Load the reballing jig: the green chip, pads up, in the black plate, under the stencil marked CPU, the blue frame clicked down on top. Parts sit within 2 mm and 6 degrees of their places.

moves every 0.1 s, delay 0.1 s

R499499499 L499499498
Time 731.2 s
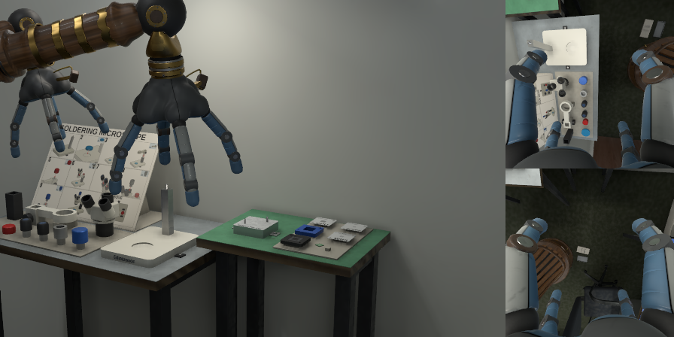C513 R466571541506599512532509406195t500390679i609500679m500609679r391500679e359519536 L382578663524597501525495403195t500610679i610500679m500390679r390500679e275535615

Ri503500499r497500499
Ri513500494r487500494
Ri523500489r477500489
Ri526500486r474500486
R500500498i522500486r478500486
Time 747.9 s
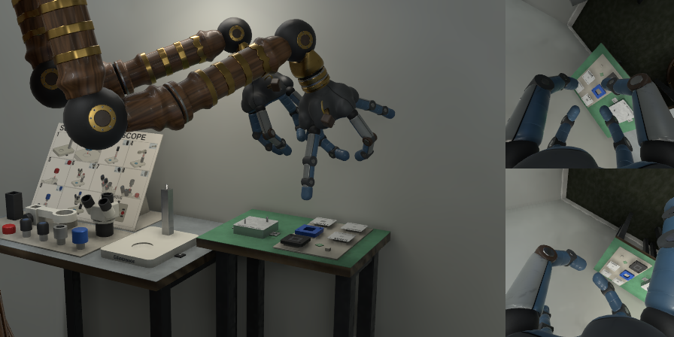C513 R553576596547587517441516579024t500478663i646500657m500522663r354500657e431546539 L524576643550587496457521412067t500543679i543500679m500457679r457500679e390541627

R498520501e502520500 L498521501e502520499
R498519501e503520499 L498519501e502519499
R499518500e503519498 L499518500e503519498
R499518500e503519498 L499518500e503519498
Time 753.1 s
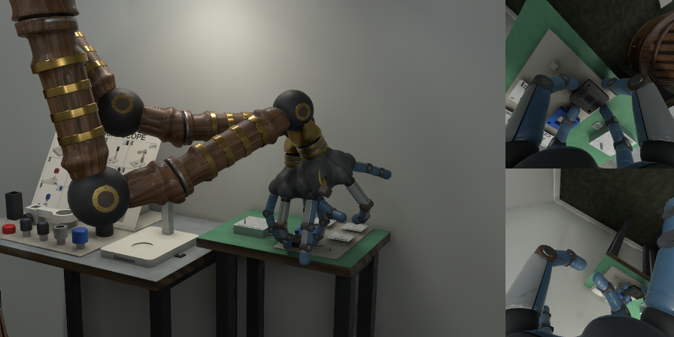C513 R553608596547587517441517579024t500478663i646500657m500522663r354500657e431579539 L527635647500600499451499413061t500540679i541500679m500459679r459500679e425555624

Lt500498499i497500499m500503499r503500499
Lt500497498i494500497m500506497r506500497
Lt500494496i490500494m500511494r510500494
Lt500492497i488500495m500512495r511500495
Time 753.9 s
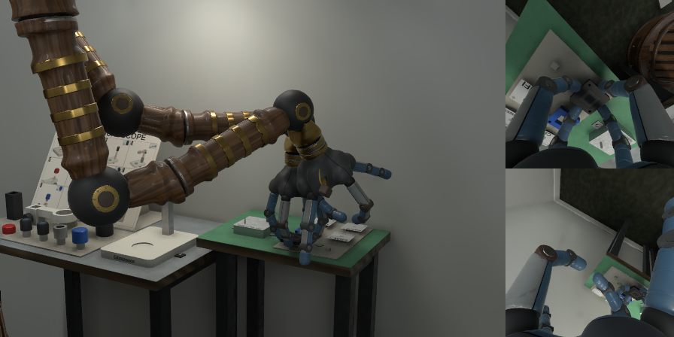C513 R553609596547587517441517579024t500478663i646500657m500522663r354500657e431579539 L527634647500600499451499413053t500536678i537500678m500464678r464500678e426555623

L498490501
L499494501
hold
hold
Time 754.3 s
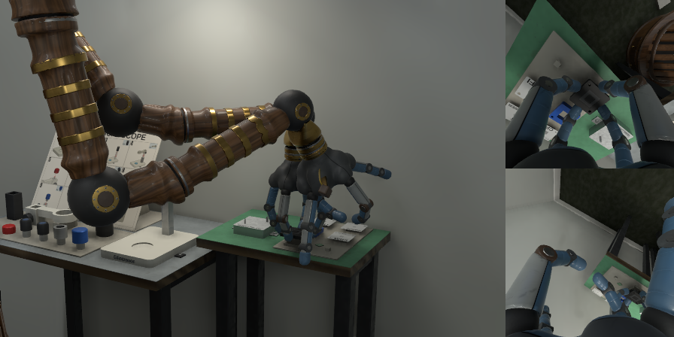C513 R553609596547587517441517579024t500478663i646500657m500522663r354500657e431579539 L527631647500600499451499413053t500536678i537500678m500464678r464500678e425554623

hold
L498499500
Rt500497500m500503500
L497498502500502500500
R498499501 L496498504500505500500e501499499
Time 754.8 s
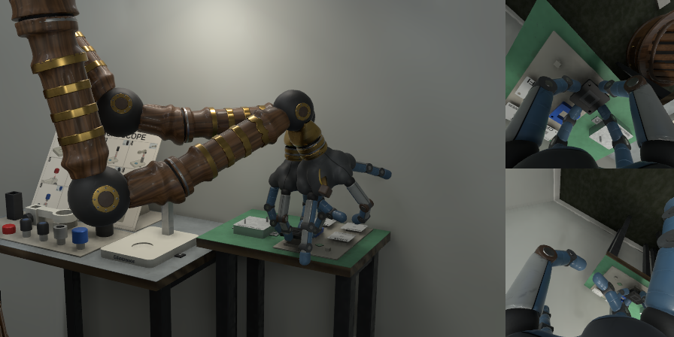C513 R553609596547587517441517579025t500478663i646500657m500522663r354500657e431579539 L527631647500600499451499413053t500536678i537500678m500464678r464500678e425555623

R498501504 L492496509500513500500
R497503508499499502500 L487494513500521500500
R495508518498498504500 L483493519500528500500
R494514530497496506500 L482493521500532500500
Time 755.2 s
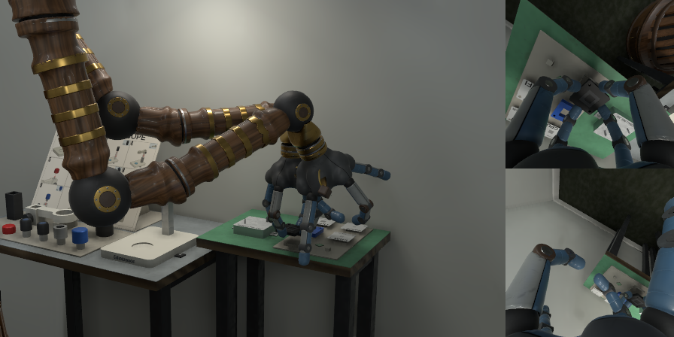C513 R552610598545588516440516578029t500475663i646500657m500525663r354500657e434579538 L523629651500600500431500428053t500536678i537500678m500464678r464500678e421559626

R492519540496495508500 L482493522500533500500
R491521543496495510500 L482492521500533501500
R490522545496494510500 L481492521499533501500
R490522546497494510500 L481492522499533501500e491508515
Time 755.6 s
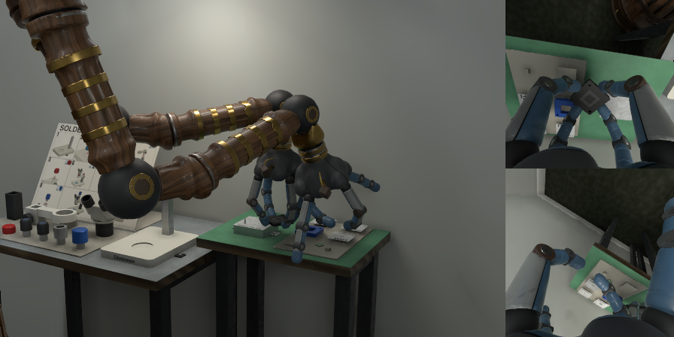C513 R549618613534593514434513574030t500475663i646500657m500525663r354500657e447575538 L517626660500600500406500465053t500536678i537500678m500464678r464500678e416564631

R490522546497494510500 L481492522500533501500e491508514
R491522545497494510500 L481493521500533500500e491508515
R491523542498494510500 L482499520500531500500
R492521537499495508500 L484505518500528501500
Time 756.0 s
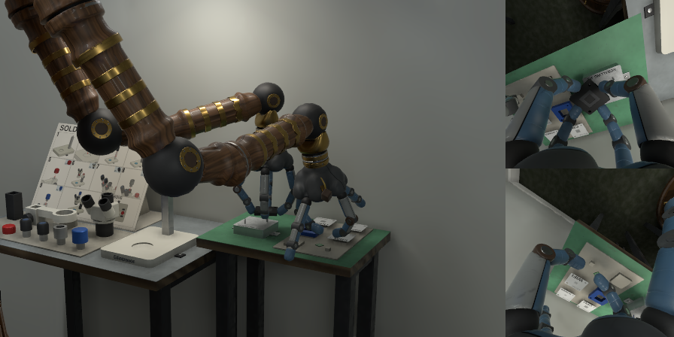C513 R545629633518598510426507567030t500475663i646500657m500525663r354500657e465566547 L509623669500600500401500516053t500536678i537500678m500464678r464500678e410569638

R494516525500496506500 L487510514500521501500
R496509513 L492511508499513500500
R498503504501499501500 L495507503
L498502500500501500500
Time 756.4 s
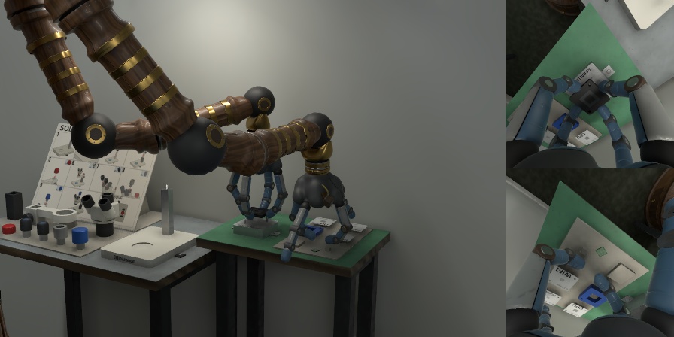C513 R542637645508599509422501563030t500475663i646500657m500525663r354500657e473560556 L504627676499600499412499548053t500536678i537500678m500464678r464500678e406572643

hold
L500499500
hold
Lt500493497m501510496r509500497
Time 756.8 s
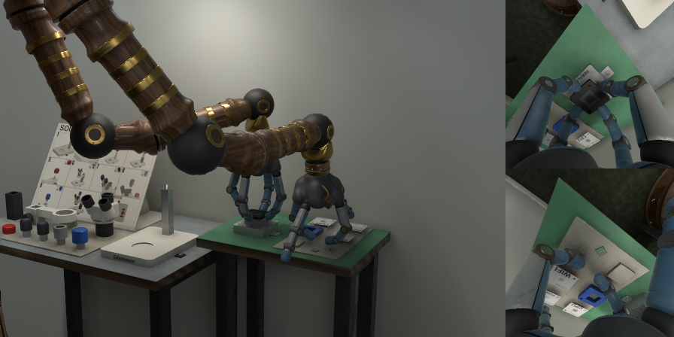C513 R542637645508599509422500562030t500475663i646500657m500525663r354500657e473560557 L504628676499600499413499549053t500536678i537500678m500464678r464500678e406572644

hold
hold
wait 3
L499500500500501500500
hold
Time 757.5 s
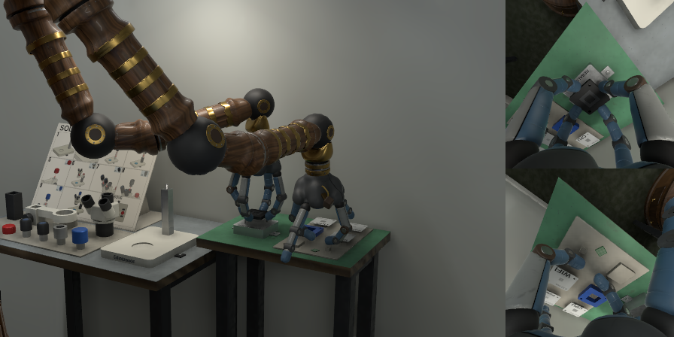C513 R542637645508599509422500562030t500475663i646500657m500525663r354500657e473560556 L504628676499600499413499549053t500536678i537500678m500464678r464500678e406572644

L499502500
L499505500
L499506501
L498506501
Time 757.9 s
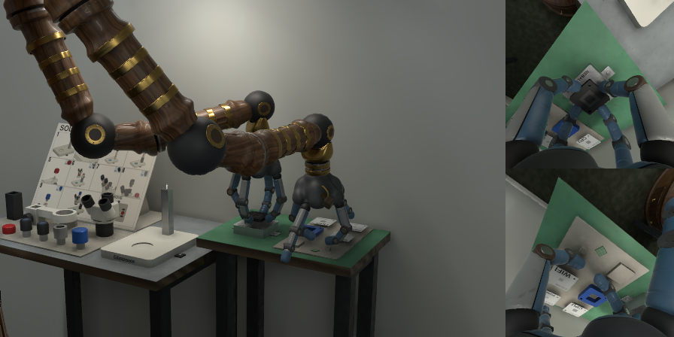C513 R542637645508599509422500562030t500475663i646500657m500525663r354500657e473560556 L504629676499600499413499549053t500536678i536500678m500464678r464500678e406572644

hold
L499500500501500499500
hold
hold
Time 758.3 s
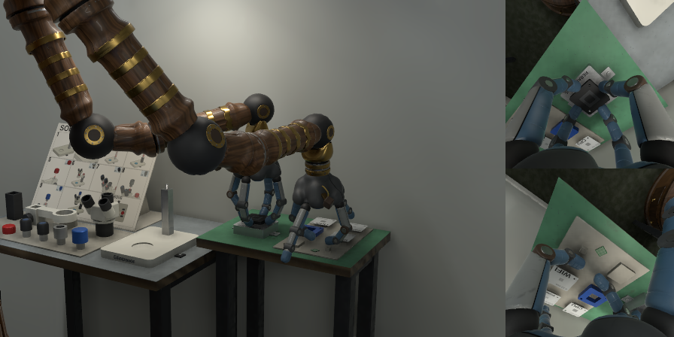C513 R542637645508599509422500562030t500475663i646500657m500525663r354500657e473560556 L504631676499600500413499549053t500536678i536500678m500464678r464500678e405572644

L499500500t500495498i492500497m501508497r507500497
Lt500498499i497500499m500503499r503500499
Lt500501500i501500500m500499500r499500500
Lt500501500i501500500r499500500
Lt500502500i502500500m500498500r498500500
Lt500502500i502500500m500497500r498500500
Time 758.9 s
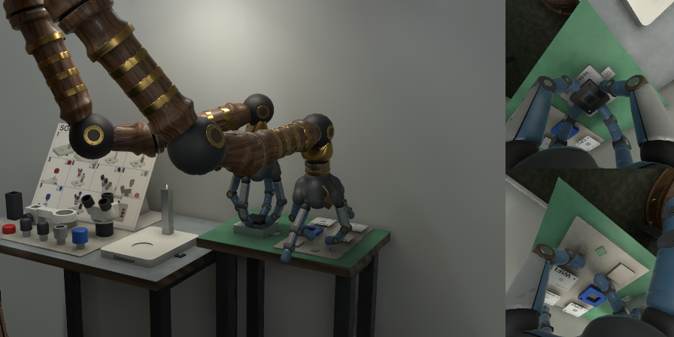C513 R542637645508599509422500562030t500475663i646500657m500525663r354500657e473560556 L504631676500600500413499549056t500538678i538500679m500462678r462500679e405572644

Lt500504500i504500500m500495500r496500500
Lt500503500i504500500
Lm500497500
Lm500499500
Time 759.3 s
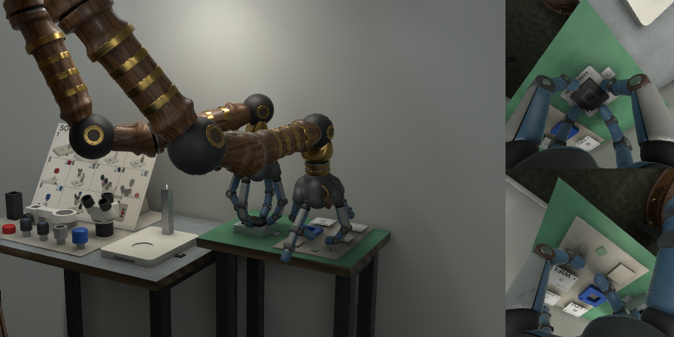C513 R542637645508599509422500562030t500475663i646500657m500525663r354500657e473560556 L504631676500600500413499549063t500542678i541500678m500459678r459500678e405572644

L498499500
R498498500500502500500 L497496500
R498496498500505500500 L495493499500500499500r499500500
R496494494500511500500 L486488498500500497500t500501500i501500500m500499500
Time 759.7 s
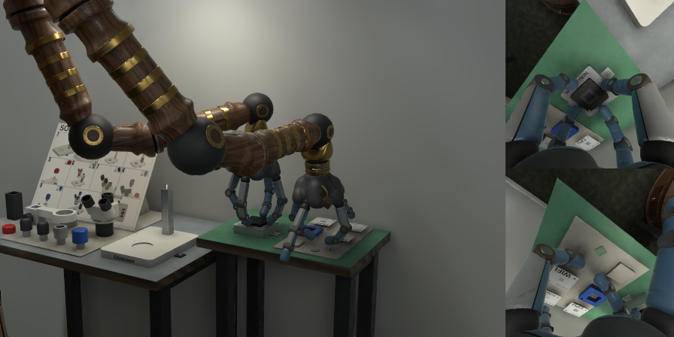C513 R542637645508599509423500564030t500475663i646500657m500525663r354500657e472560556 L503630676500600500413500549065t500542678i542500678m500458678r458500678e404572644

R495492490500519500500 L476484498501500495500r499500500
R493494487500524500500 L467484497501500492500r499500500
R493498486499526500500 L461487497501500491500t500501500
R493502489499522500500 L459489497501500491500
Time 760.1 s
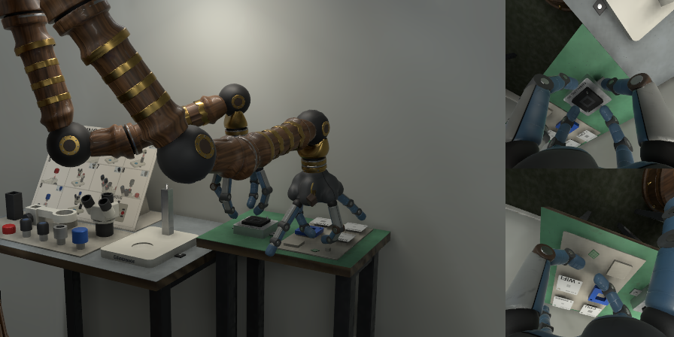C513 R540635640510599507446499584030t500475663i646500657m500525663r354500657e468563555 L492624675510600502413507549066t500543678i543500679m500457678r457500679e390578648

R496505492500516499500 L460490497501501491500
R497507494500512499500 L461490497501501491500
R498504496499507500500 L460489497501500490500e439500532
R498502499 L458489496500500490500e436495525
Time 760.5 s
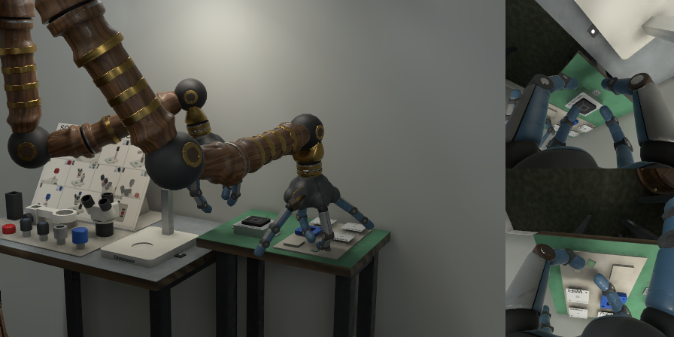C513 R539637637512599504468500595030t500475663i646500657m500525663r354500657e463567554 L476619674524597505415518550067t500544678i543500679m500457678r457500679e363582662

R499500499500500500500 L458490495500500490500e438491520
L461490495501500491500
L469492496500501493500
L481495497500501496500
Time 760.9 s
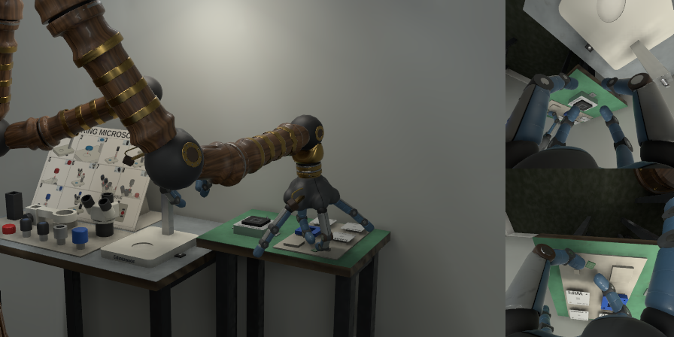C513 R539637637511599504469500595030t500475663i646500657m500525663r354500657e463567555 L459614672538592507419530550067t500544678i543500679m500457678r457500679e335578673

L491498498500500498500
hold
hold
hold
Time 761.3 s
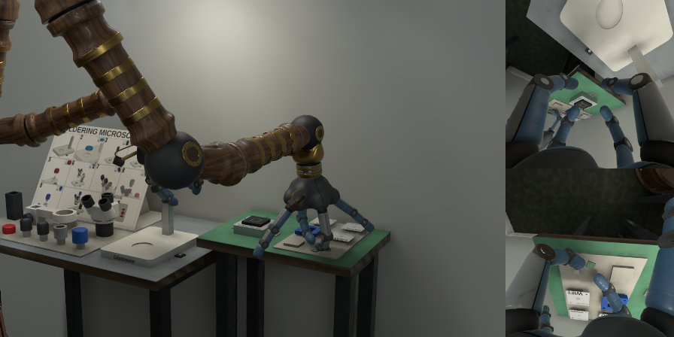C513 R539637637511599504468500595030t500475663i646500657m500525663r354500657e463567555 L456613672541591507420532551067t500544678i543500679m500457678r457500679e326576675

hold
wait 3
R500500499 L500500499
hold
hold
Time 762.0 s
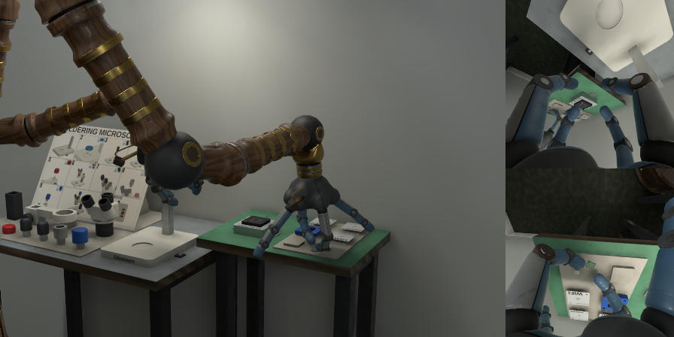C513 R539638637511599504468500595030t500475663i646500657m500525663r354500657e463567555 L456613672540591507420532551067t500544678i543500679m500457678r457500679e326576675

L499499499
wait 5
R499500499
R498501499
R498504499
R498506499
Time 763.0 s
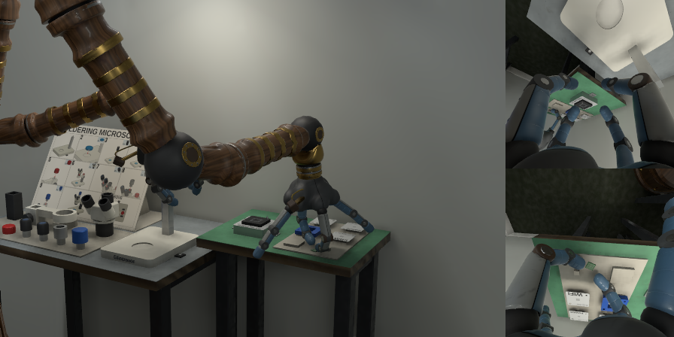C513 R539638637511599504468500595030t500475663i646500657m500525663r354500657e463567554 L456613672541591507420532551067t500544678i543500679m500457678r457500679e326576675

R499505500
R499503500
R500501499
Rt500502500m500498500
Rt500504500m500496500
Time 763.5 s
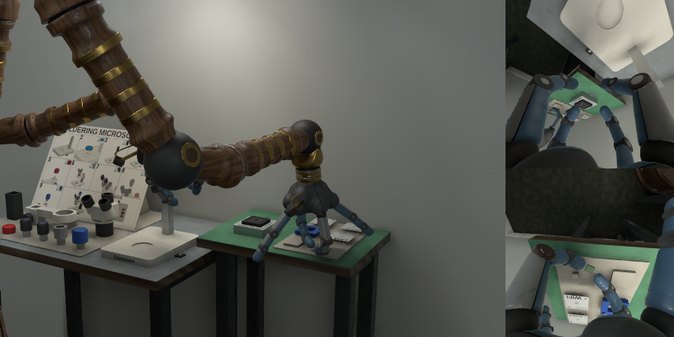C513 R538640637511599504468500595029t500476662i646500657m500524662r354500657e462567555 L455613672541591507420532551067t500544678i543500679m500457678r457500679e326576675

hold
Rt500504501m500496501
Rt500504501m500496501
Rt500504501m500496501
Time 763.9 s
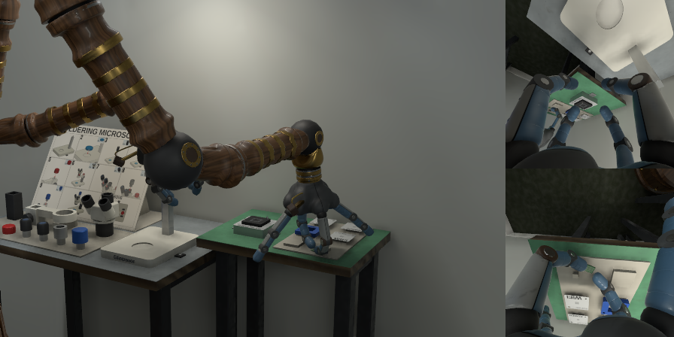C513 R539640637511599504468500595020t500480662i646500657m500520662r354500657e462567555 L456613672541591507420532551067t500544678i543500679m500457678r457500679e326576675

Rt500505500m500495500
Rt500505500m500495500
Rt500505500m500495500
Rt500504500m500495500
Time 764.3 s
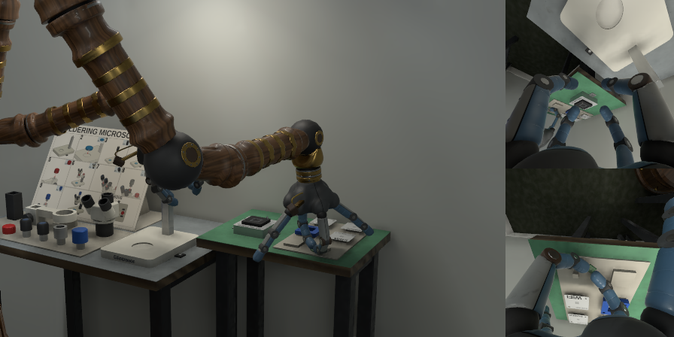C513 R539640637511599504468500595009t500486662i646500657m500515663r354500657e462567555 L456613672541591507420532551067t500544678i543500679m500457678r457500679e326576675

Rt500501499i499500501m500498499r501500501
Rt500502497i495500505m500495496r505500505
Ri493500506r507500506
Rt500504497i492500506m500494496r508500506
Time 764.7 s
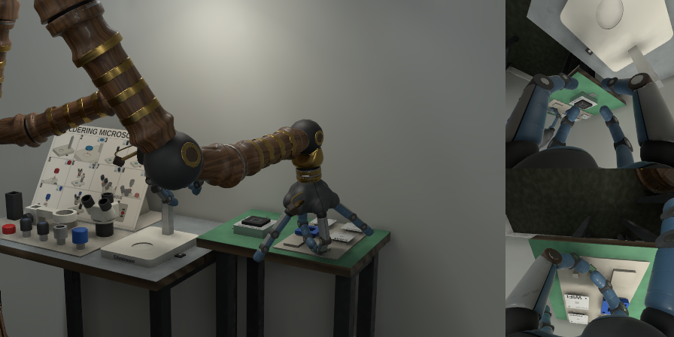C513 R539640637511599504468500595009t500486663i644500659m500515663r356500659e462567555 L455613672541591507420532551067t500544678i543500679m500457678r457500679e327576675

Rt500504498i492500506r508500506
Ri492500506r508500506
Ri492500505r508500505
Ri492500505r508500505
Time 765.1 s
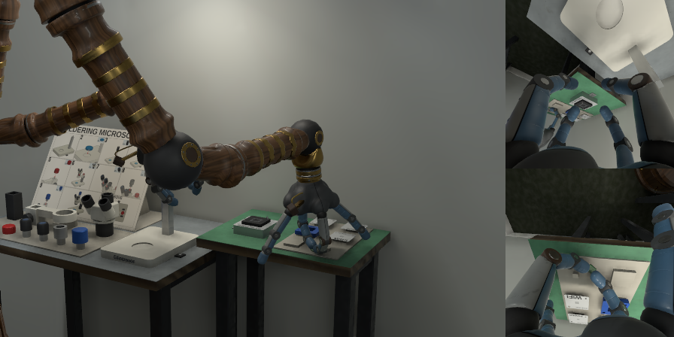C513 R539640637511599504468500595009t500486663i634500667m500515663r366500667e462567555 L455613672541591507420532551067t500544678i543500679m500457678r457500679e326576675

R499500499i492500505r508500505
R499496499i492500505r508500505
R499493499
R499492499
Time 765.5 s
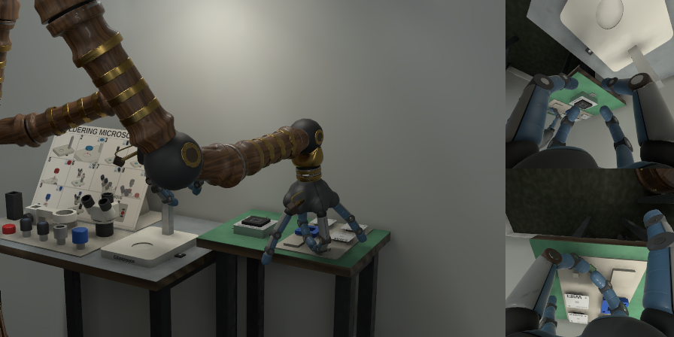C513 R538639637511599504468500595009t500486663i625500673m500515663r375500673e462567555 L456613672540591507420532551067t500544678i543500679m500457678r457500679e326576675

R499494499
hold
hold
R499499500
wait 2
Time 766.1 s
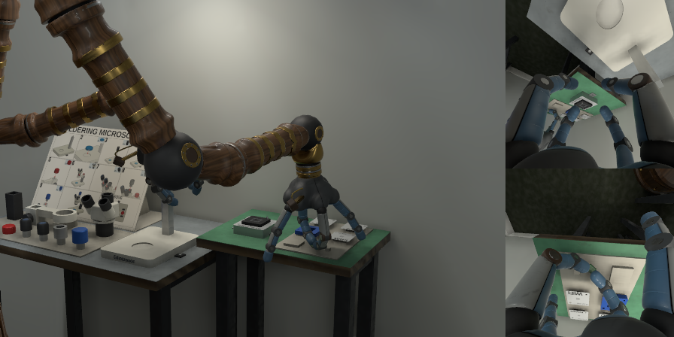C513 R538637637511599504468500595009t500486663i622500674m500515663r378500674e462567554 L456613672541591507420532551067t500544678i543500679m500457678r457500679e326576675

R498497500i501500499m500496498r499500499
R496496503499498500500t500503498i503500498r497500498
R490493510497494500500i506500497r494500497
R484491518496490501500i507500496m500496498r493500496
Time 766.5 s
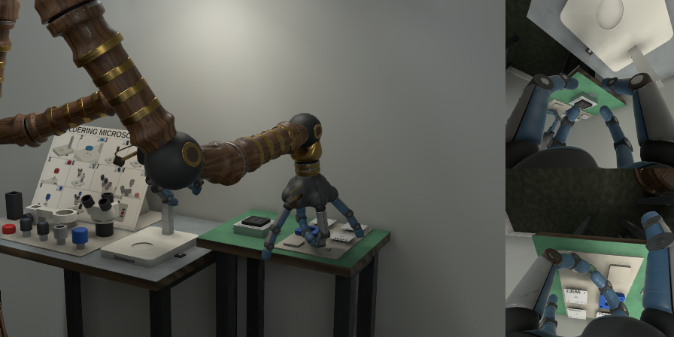C513 R537636638511599503466501594009t500487663i624500673m500515663r376500673e463567555 L456613671541591507420532551067t500544678i543500679m500457678r457500679e326576675

R478491526494487502500i507500496r493500496e515488516
R474491530493485503500t500502499i505500496r495500496
R472492531493483504500i505500497m500497497r496500497
R472493532494483505500r496500497
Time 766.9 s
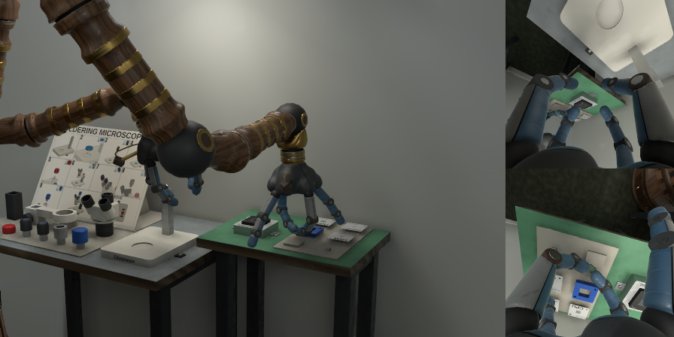C513 R527633650508600496447508584009t500487663i631500669m500515664r369500669e468563561 L456613672540591507420532551067t500544678i543500679m500457678r457500679e326576675

R473492532494484505500i503500498
R473492531494484505500m500497498
R472493531494483506500i501500499r498500499
R473494531494484507500
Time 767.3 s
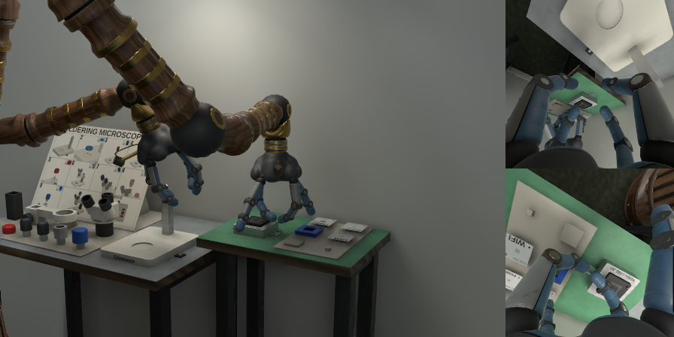C513 R515630664503599487426511567009t500486663i634500667m500515663r366500666e472556575 L456613672540591507420532551067t500544678i543500679m500457678r457500679e326576675

R476498528495486506500
R480503522497488505500
R486505513499493503500
R493503506500497502500i501500499
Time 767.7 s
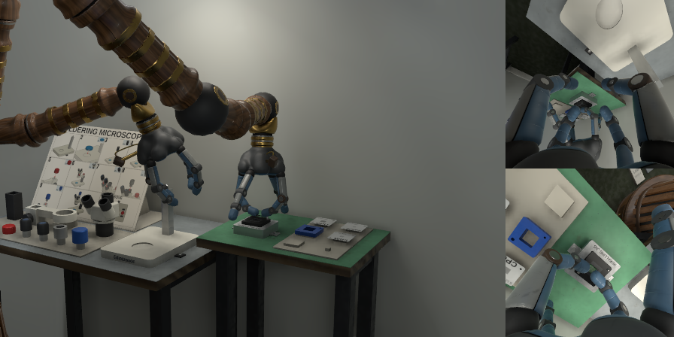C513 R505630676498598479413509549009t500486663i635500666m500515663r364500666e473547592 L455613672541591506420532551067t500544678i543500679m500457678r457500679e326576675

hold
hold
R500500499500500500500
hold
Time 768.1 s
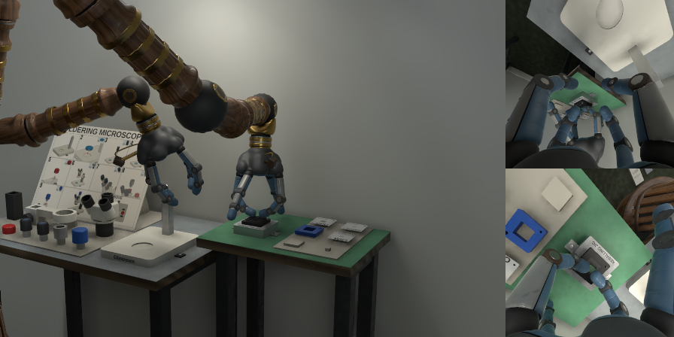C513 R504631676497598479413508548009t500486663i636500665m500515663r364500666e473547593 L456613672541591507420532551067t500544678i543500679m500457678r457500679e326576675

hold
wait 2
R500499498
R500499498
hold
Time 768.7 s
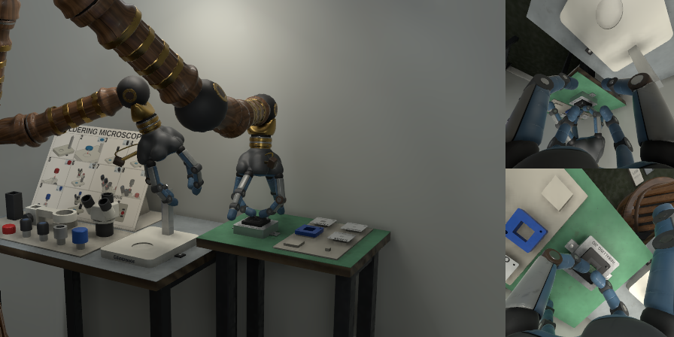C513 R504631676497598479413508548009t500486663i636500665m500515663r364500666e473547593 L455613672541591506420532551067t500544678i543500679m500457678r457500679e326576675

Rt500502498i501500500r499500499
hold
hold
hold
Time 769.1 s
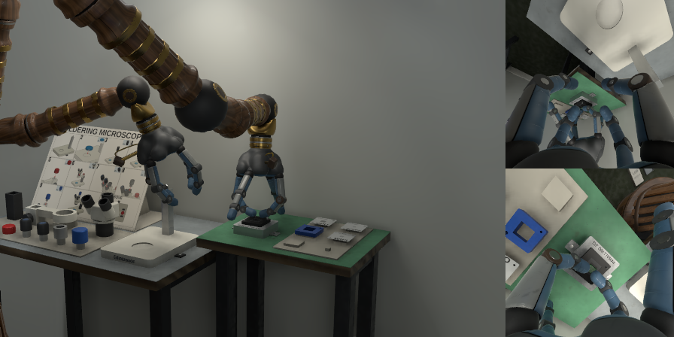C513 R504631676497598479413508548009t500486663i637500665m500515663r363500665e473547593 L455613672541591506420532551067t500544678i543500679m500457678r457500679e326576675

Ri501500499
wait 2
Ri499500500
hold
R499499498501500501500
hold
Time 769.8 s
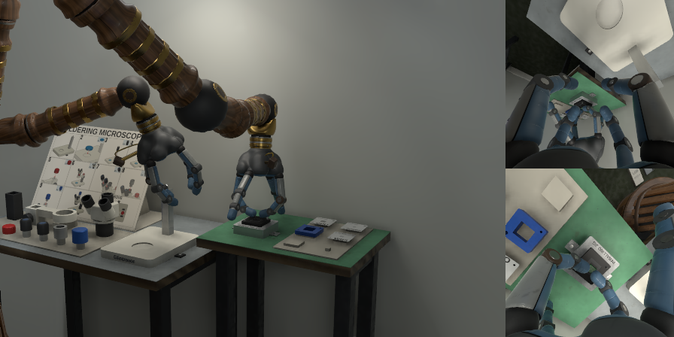C513 R504631676497598479413508548009t500486663i636500665m500515663r363500665e473547593 L455613672541591506420532551067t500544678i543500679m500457678r457500679e326576675

R498499499501500501500
R498500499501501501500
R499502499501501501500
R499503499
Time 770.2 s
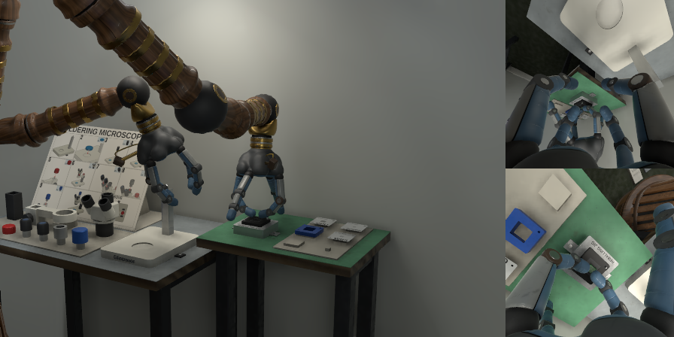C513 R504631676495598480413506549009t500486663i636500665m500515663r363500665e473547593 L455613672541591506420532551067t500544678i543500679m500457678r457500679e326576675

R499503499
R499502499
hold
R499500499
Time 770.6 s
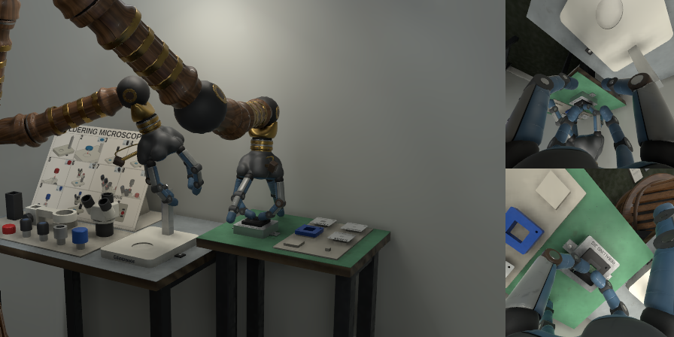C513 R504633676495598480413505549009t500486663i636500665m500515663r363500665e472547593 L455613672541591506420532551067t500544678i543500679m500457678r457500679e326576675

R499500500
hold
R499499500
hold
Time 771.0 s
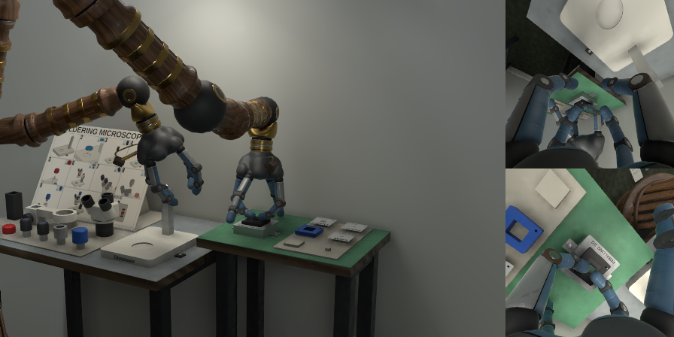C513 R504633677495598481413505549009t500486663i636500665m500515663r363500665e472547593 L455613672541591506420532551067t500544678i543500679m500457678r457500679e326576675

hold
Rt500501499m500499499
Rt500501500m500499500
Rt500499500m500501500
Rt500498500m500502500
